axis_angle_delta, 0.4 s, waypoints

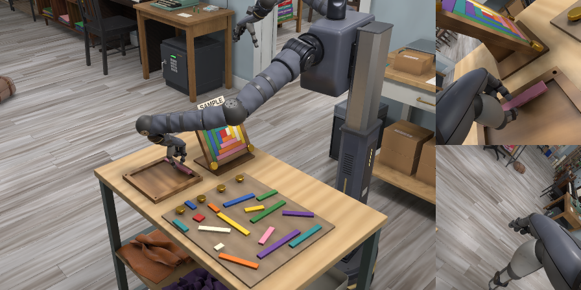R 438 54 341, 0 0 -100, 100 0 0, 96, tips 15 -12 123, 21 106 124, 4 106 125, -13 107 122, -28 104 102. L 329 609 33, -6 1 -100, 13 99 0, 6, tips 15 -32 124, 15 -61 125, 7 -44 67, -10 -41 59, -21 -40 54. Base. Camera -774 1639 992, 57 -65 -51, -76 -65 -2

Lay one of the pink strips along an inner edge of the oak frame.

right position: 0.0 0.0 0.0
left position: 0.3 0.0 0.0; gripper: 0.0; thumb: 0.1 -0.3 0.0; index: 0.0 0.4 -0.1; middle: 0.0 0.0 0.0; ring: 0.0 0.0 0.0; little: 0.0 0.0 0.1
base: 0.0 0.0 0.0
